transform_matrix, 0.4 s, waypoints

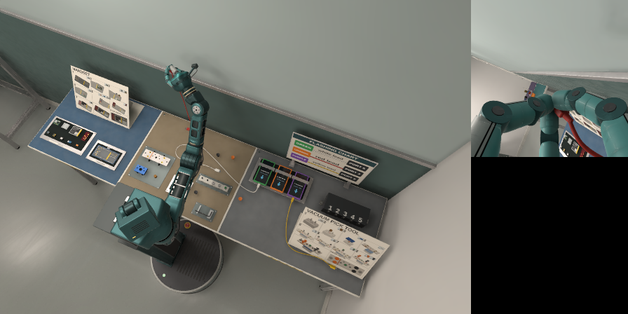R -159 644 654, -85 49 -17, 15 -9 -99, 0, tips 0 -3 151, 10 6 151, -9 5 151. Base. Camera 528 -122 1848, -18 36 -91, 92 38 -3
matrix: 0.498 0.146 -0.855 -0.159 0.867 -0.085 0.491 0.644 -0.001 -0.986 -0.169 0.654; gripper: 0.000; thumb: 0.000 -0.003 0.151; index: 0.010 0.006 0.151; middle: -0.009 0.005 0.151
base: 0.000 0.000 0.000

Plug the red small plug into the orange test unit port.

matrix: 0.500 0.146 -0.854 -0.159 0.866 -0.086 0.492 0.644 -0.002 -0.986 -0.169 0.756; thumb: 0.000 0.002 0.148; index: -0.007 -0.004 0.139; middle: 0.011 -0.008 0.135
